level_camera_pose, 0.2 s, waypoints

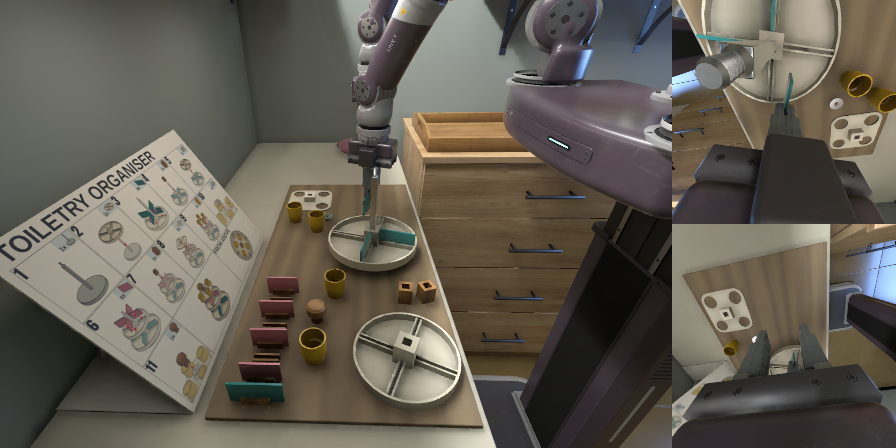R 83 240 835, 0 100 0, 100 0 -4, 42. L 72 338 682, -1 100 0, -92 -1 40, 3. Base. Camera 449, -1 52 85, 100 2 0
R521560459500600500600500496042 L518584421499600500408499540003 B500500500

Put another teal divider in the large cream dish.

L523588417501600500406501534000
